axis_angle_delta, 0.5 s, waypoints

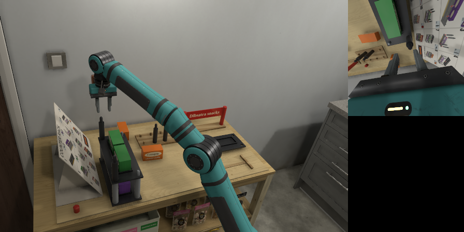R 692 572 318, 1 0 -100, -13 99 0, 39. Camera -412 613 985, 80 -28 -53, -26 -96 10

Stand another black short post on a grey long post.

position: 6.2 -17.0 -8.6; rotation: -0.16 0.98 -0.12 0.3; gripper: 4.2
